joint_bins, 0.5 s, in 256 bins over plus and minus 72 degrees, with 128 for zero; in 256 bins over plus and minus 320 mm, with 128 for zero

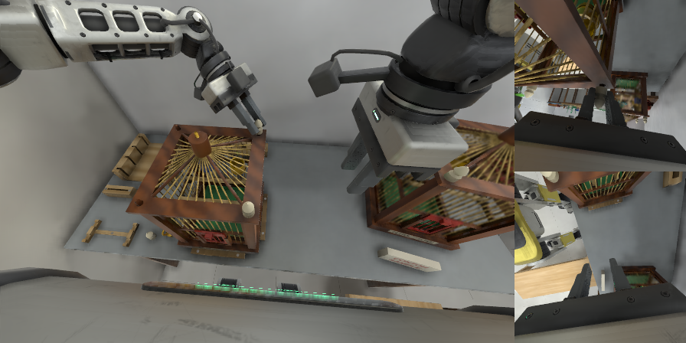R joints 119 45 -94 136 -64 87 0, 269 -132 348, 0 -1 -100, 100 -2 0, 34. L joints 100 32 -106 85 -35 69 -83, 427 28 302, -37 -61 -70, 85 -52 0, 19. Torso joints 443. Base. Head 4 55. Camera 112 5 565, 57 4 -82, 7 -100 0

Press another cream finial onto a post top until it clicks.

128 128 128 127 128 128 127 79 125 127 124 126 129 125 123 0 128 128 128 128 128 128
